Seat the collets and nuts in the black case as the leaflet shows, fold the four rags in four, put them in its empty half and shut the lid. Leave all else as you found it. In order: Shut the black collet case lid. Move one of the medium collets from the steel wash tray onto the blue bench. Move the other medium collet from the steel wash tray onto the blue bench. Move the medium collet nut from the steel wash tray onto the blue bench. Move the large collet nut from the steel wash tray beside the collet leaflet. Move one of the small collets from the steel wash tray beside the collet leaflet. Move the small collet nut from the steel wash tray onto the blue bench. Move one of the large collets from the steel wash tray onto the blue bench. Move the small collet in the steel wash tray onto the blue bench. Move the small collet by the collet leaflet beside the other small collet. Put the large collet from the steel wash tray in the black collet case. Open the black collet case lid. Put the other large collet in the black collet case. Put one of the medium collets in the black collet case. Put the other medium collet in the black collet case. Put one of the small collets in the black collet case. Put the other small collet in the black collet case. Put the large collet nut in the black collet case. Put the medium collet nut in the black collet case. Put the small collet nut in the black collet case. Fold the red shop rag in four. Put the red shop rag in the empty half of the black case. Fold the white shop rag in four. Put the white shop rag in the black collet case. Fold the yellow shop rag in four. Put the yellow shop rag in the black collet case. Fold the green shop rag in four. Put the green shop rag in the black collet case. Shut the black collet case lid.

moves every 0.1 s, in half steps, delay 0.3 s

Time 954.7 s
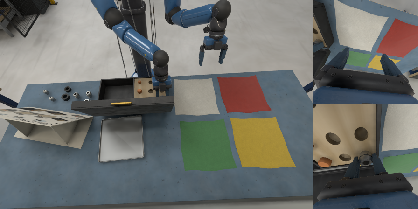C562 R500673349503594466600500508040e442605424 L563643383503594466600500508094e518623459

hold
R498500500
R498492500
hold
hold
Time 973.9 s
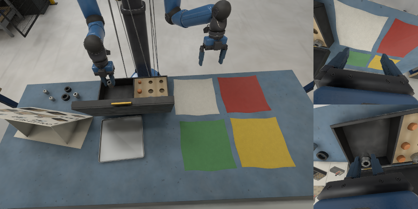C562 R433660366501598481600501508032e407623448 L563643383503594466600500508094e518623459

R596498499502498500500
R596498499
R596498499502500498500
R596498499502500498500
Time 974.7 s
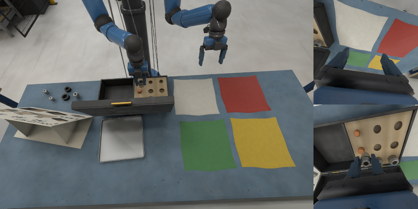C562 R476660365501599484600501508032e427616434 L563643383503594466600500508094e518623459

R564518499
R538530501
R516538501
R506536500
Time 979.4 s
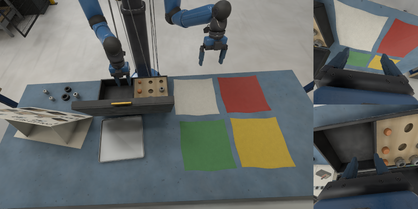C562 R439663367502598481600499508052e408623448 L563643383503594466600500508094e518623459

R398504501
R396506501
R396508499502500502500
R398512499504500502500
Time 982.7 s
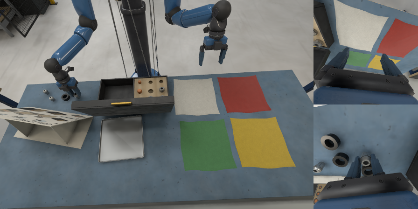C562 R363690367501599486600500508032e395623448 L563643383503594466600500508094e518623459

R508432499
R526426496498500500500
R546424493494500498500
R562430492492500499500
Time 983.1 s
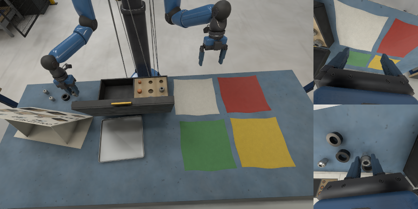C562 R363681367501599486600500508032e395623449 L563643383503594466600500508094e518623459

R572442491492500499500
R584458494
R592474495
R594488497
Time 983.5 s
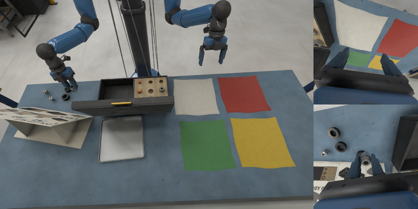C562 R376663365501598480600501508032e398624452 L563643383503594466600500508094e518623459

R594496499
R596500499502500500500
R596500499
R596500499502500498500
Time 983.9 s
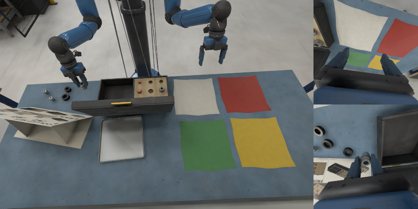C562 R394660365501598480600501508032e401624453 L563643383503594466600500508094e518623459

R596500499502500498500
R596500499
R596500499502500500500
R596500499
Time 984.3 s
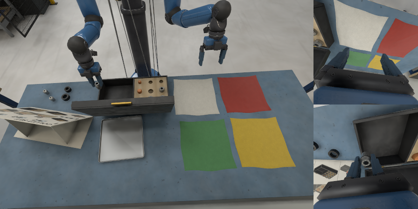C562 R416660365501598481600500508032e404624451 L563643383503594466600500508094e518623459

R596498499502500498500
R596498499504498498500
R596500499
R596500499
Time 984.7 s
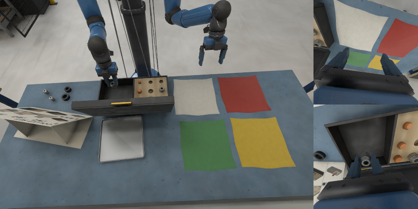C562 R437660365501598482600501508032e409623446 L563643383503594466600500508094e518623459

R596498501502500500500
R594498499
R590498500
R580504500502500498500
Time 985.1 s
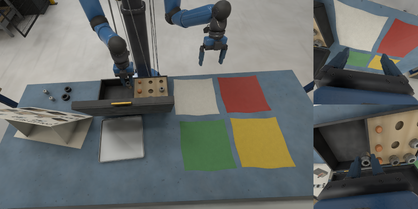C562 R459660364501599484600500508032e418620438 L563643383503594466600500508094e518623459

R566512499
R542526501
R520538501
R508534499
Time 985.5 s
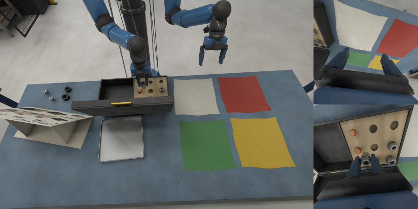C562 R480662364501599486600500508032e427616432 L564643383503594466600500508094e518623459

R504524502
R502512502
hold
R498500500
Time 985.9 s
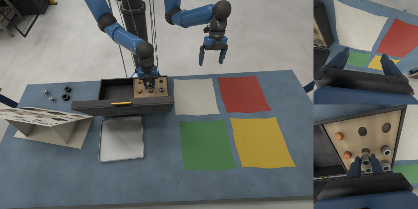C562 R483669364501599486600500508032e429615432 L563643383503594466600500508094e518623459

hold
hold
R500498500
R500502500
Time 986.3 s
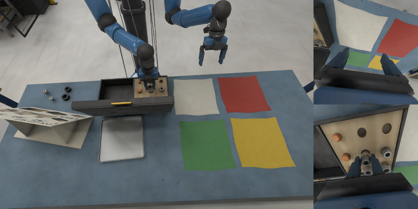C562 R483670364501599486600500508032e429615432 L563643383503594466600500508094e518623459

R500508500
R500510500
R500512500
R500514502
R500512502
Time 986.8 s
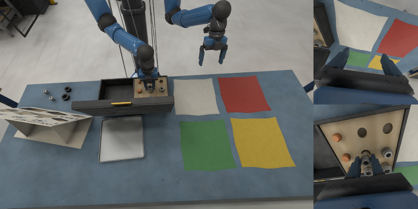C562 R483671364501599486600500508032e429615432 L563643383503594466600500508094e518623459

R500512500
R500512500
R500508500
hold
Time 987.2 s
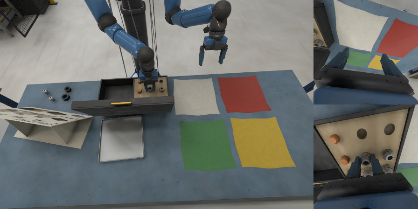C562 R483674364501599486600500508032e429615432 L563643383503594466600500508094e518623459

hold
hold
R500502500500500500510
hold
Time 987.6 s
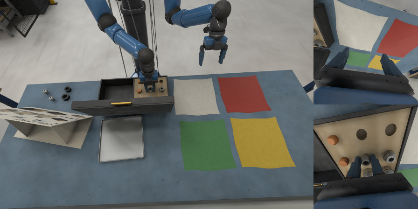C562 R483676364502599486600500508032e429615432 L563643383503594466600500508094e518623459

hold
hold
hold
hold
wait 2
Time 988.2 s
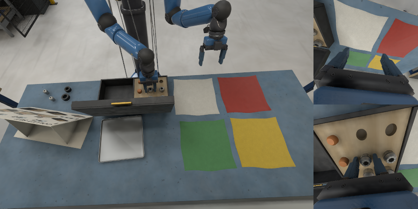C562 R483676364502599486600500508042e429615432 L563643383503594466600500508094e518623459

R500482500
R498462500
R488448501
R474446502
R444462504498502500500
R414482504498504502500
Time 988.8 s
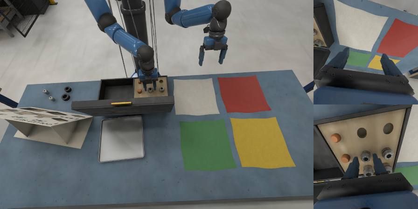C562 R482669364502599486600499508042e428615433 L564643383503594466600500508094e518623459

R398494505498504502500
R396498505498504500503
R396498505496506500500
R396498503
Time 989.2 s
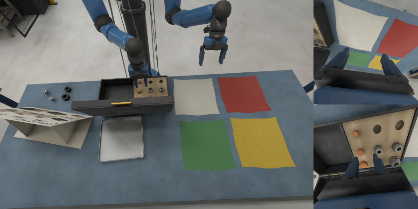C562 R465663365501599484600500506042e419620438 L564643383503594466600500508094e518623459

R398500503498504500500
R398500505496504500500
R396498505496504502500
R396500503498504502500
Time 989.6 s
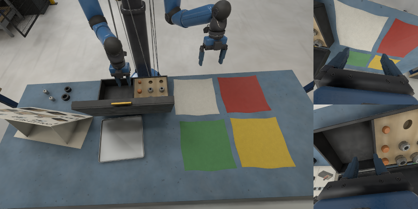C562 R442663366501598482600499503045e409623447 L563643383503594466600500508094e518623459

R398502501498504500500
R398504499500504502500
R398506497502504502500
R397506495502504502500
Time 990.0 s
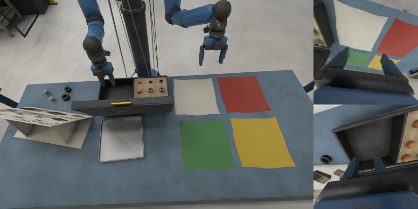C562 R419662367501598480600499500045e403624455 L563643383503594466600500508094e518623459

R397508495504504502500
R397508495
R395508495504502502500
R395506495504504502500
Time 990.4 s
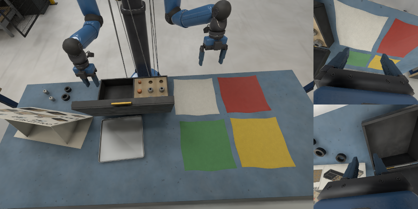C562 R396664366500598482600499497045e401624455 L563643383503594466600500508094e518623459

R397506495504504500500
R397508495504502500500
R397508495504502502500
R395508493504504502500
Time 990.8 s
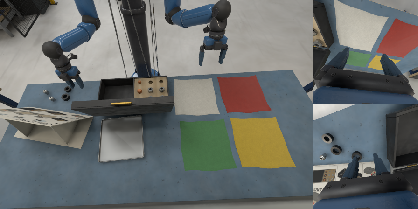C562 R370666366500599485600499495045e397624449 L563643383503594466600500508094e518623459

R395506493504504502500
R397506495504502502500
R397508495504502502500
R399510495504502502500
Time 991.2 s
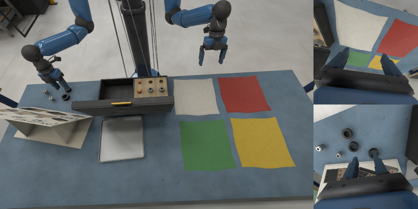C562 R350667365500599488600499493045e389621441 L563643383503594466600500508094e518623459

R412526496502502502500
R430546497502504502500
R460560499
R484564499500500500500
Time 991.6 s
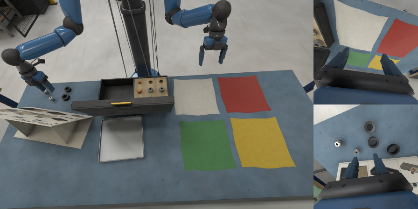C562 R327673364500600491600500491045e378616433 L563643383503594466600500508094e518623459

R496558500
R500548500
R502534500
R502524500
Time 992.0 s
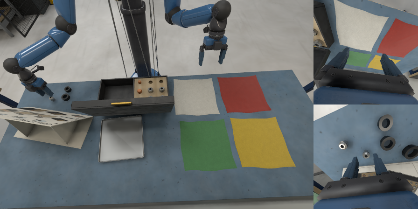C562 R323685364500600491600499491045e374614429 L563643383503594466600500508094e518623459

R500514500
hold
hold
R502498500500500500460
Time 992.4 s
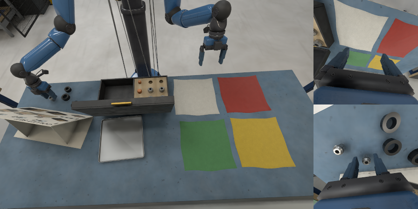C562 R323691364500600491600500491045e373613429 L563643383503594466600500508094e518623459

R502500500500500500460
R500500500500500500460
hold
R500498500500500500460
hold
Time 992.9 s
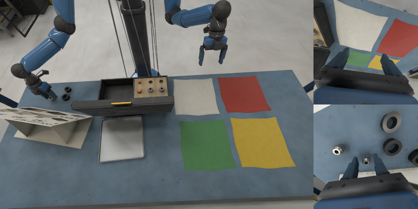C562 R323691364500600491600500491045e373613429 L563643383503594466600500508094e518623459

hold
hold
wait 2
R498482500
R500462500
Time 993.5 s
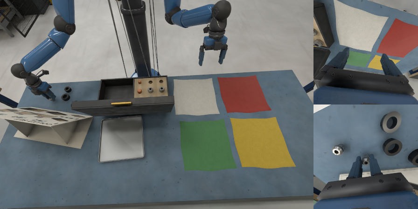C562 R323691364500600491600500491025e373613429 L563643383503594466600500508094e518623459

R502444502
R508432501500498500500
R526426504494492500500
R549426507488484501500
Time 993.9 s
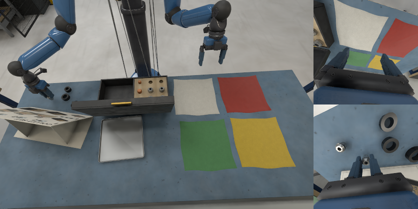C562 R323683364499600491600500491025e374614430 L563643383503594466600500508094e518623459

R567434505486478499500
R579446506486478499500
R587462508492486499500
R593478509498494498500
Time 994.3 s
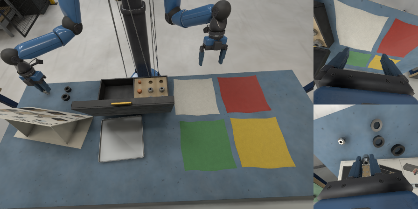C562 R333667365500599483600500501025e382619437 L563643383503594466600500508094e518623459

R597492511
R597500511502500500500
R597500511504500500500
R597500511
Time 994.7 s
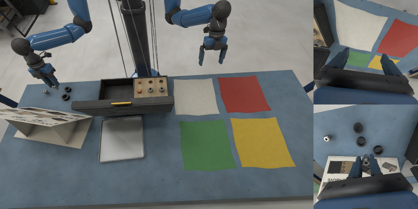C562 R353661367501598480600500508025e392623446 L563643383503594466600500508094e518623459

R597500509
R595500509502498498500
R595500511
R597502511502500500500
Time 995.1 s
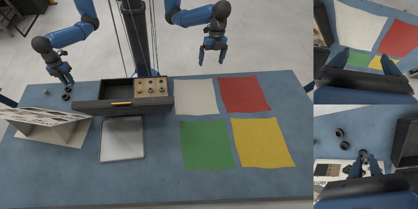C562 R377661369501598482600501508025e398624453 L563643383503594466600500508094e518623459

R597500511
R597500509502500498500
R597500509504500498500
R595500511
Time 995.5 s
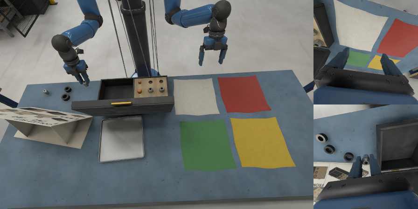C562 R398661372500599483600501508025e401625459 L563643383503594466600500508094e518623459

R597500511
R597500511502500498500
R597500509
R597500509504498500500
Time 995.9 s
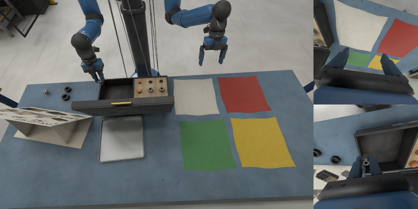C562 R417662374501599485600501508025e402625459 L563643383503594466600500508094e518623459

R597500509
R597500509502500498500
R597500509502500498500
R597498509
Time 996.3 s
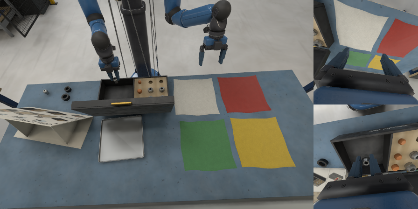C562 R439662376500599487600501508025e405624454 L563643383503594466600500508094e518623459

R597498509502500498500
R597500509504500498500
R597500511
R597498511502500500500
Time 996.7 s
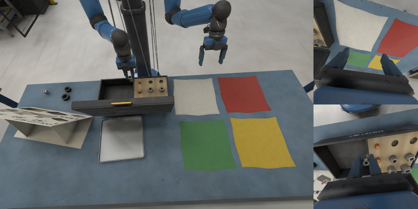C562 R460662378501599488600500508025e413623448 L563643383503594466600500508094e518623459

R595498509502500500500
R591498510
R581502508502500498500
R571508507
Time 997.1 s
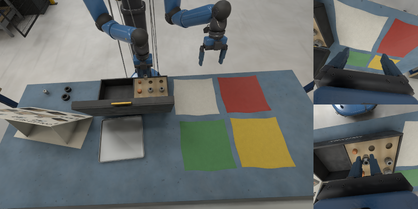C562 R484662381500599490600501508025e424619441 L563643383503594466600500508094e518623459

R548522505502500500500
R526534504
R510532501
R502524500
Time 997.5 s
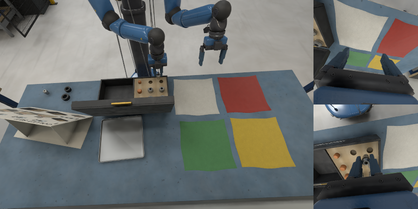C562 R497665382500600491600501508025e434615437 L564643383503594466600500508094e518623459

R500514500
hold
hold
hold
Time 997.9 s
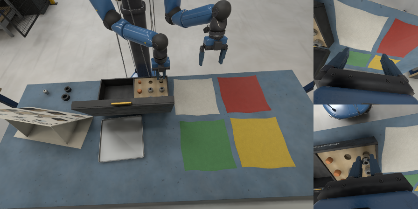C562 R498670382500600491600500508025e435614437 L563643383503594466600500508094e518623459

R500504502
R500512500
R500514500
R500512500
R500514502
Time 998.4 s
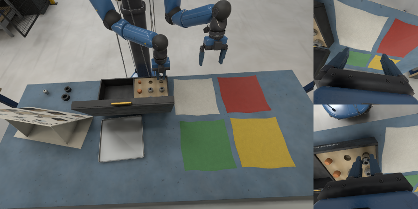C562 R499672383500600491600500508025e435614437 L563643383503594466600500508094e518623459

R500514502
R500512500
R500510500
hold
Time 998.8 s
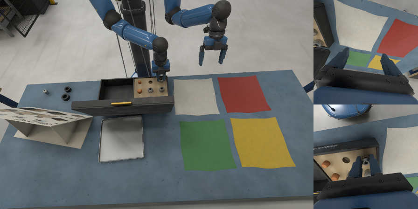C562 R499675383500600491600500508025e435614437 L563643383503594466600500508094e518623459

hold
R500502500500500500510
hold
hold
hold
